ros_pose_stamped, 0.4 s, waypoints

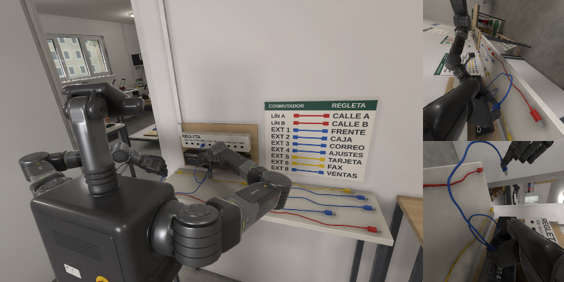R 620 30 933, 67 1 -75, 1 100 3, 0, tips 15 36 124, 16 59 126, 6 44 70, -10 40 62, -21 39 56. L 458 198 962, 64 0 -77, 0 100 0, 2, tips 15 -35 124, 16 -60 126, 7 -44 67, -10 -41 60, -21 -41 55. Base. Camera -258 -414 1456, 84 40 -36, 39 -92 -10
right_pose: {position: {x: 0.6197, y: 0.0301, z: 0.9335}, orientation: {x: 0.007, y: 0.934, z: 0.011, w: 0.357}}
right_gripper: {position: 0.0003}
right_thumb: {thumb_x: 0.0147, thumb_y: 0.0360, thumb_z: 0.1244}
right_index: {index_x: 0.0163, index_y: 0.0587, index_z: 0.1256}
right_middle: {middle_x: 0.0061, middle_y: 0.0439, middle_z: 0.0703}
right_ring: {ring_x: -0.0097, ring_y: 0.0403, ring_z: 0.0623}
right_little: {little_x: -0.0210, little_y: 0.0392, little_z: 0.0560}
left_pose: {position: {x: 0.4584, y: 0.1977, z: 0.9615}, orientation: {x: -0.001, y: 0.940, z: -0.001, w: 0.342}}
left_gripper: {position: 0.0020}
left_thumb: {thumb_x: 0.0148, thumb_y: -0.0350, thumb_z: 0.1244}
left_index: {index_x: 0.0156, index_y: -0.0602, index_z: 0.1261}
left_middle: {middle_x: 0.0068, middle_y: -0.0437, middle_z: 0.0673}
left_ring: {ring_x: -0.0103, ring_y: -0.0412, ring_z: 0.0600}
left_little: {little_x: -0.0214, little_y: -0.0405, little_z: 0.0545}
base: {forward: 0.0000, left: 0.0000, turn_left: 0.000}

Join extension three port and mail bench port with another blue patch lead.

right_pose: {position: {x: 0.6311, y: 0.0342, z: 0.9329}, orientation: {x: 0.007, y: 0.933, z: 0.016, w: 0.360}}
right_gripper: {position: 0.0000}
right_thumb: {thumb_x: 0.0201, thumb_y: 0.0709, thumb_z: 0.1068}
right_index: {index_x: 0.0228, index_y: 0.0252, index_z: 0.1068}
right_middle: {middle_x: 0.0062, middle_y: 0.0440, middle_z: 0.0663}
right_ring: {ring_x: -0.0097, ring_y: 0.0409, ring_z: 0.0580}
right_little: {little_x: -0.0208, little_y: 0.0402, little_z: 0.0532}
left_pose: {position: {x: 0.4586, y: 0.1979, z: 0.9614}, orientation: {x: -0.001, y: 0.940, z: -0.001, w: 0.342}}
left_gripper: {position: 0.0000}
left_thumb: {thumb_x: 0.0156, thumb_y: -0.0417, thumb_z: 0.1224}
left_index: {index_x: 0.0159, index_y: -0.0533, index_z: 0.1241}
left_middle: {middle_x: 0.0067, middle_y: -0.0435, middle_z: 0.0672}
left_ring: {ring_x: -0.0101, ring_y: -0.0414, ring_z: 0.0592}
left_little: {little_x: -0.0209, little_y: -0.0405, little_z: 0.0546}
